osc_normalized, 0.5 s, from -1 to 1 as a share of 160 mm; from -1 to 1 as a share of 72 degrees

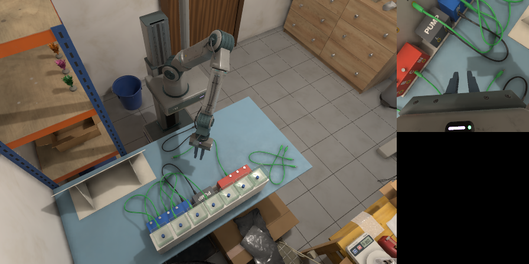R 539 -127 120, 26 -30 -92, -76 -65 -1, 20. Base. Camera 1020 -444 1266, -45 29 -84, 52 85 2

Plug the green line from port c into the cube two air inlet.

[-0.535, -0.396, -0.212, -0.006, -0.002, -0.519, 0.64, 0.000, 0.000, 0.000]
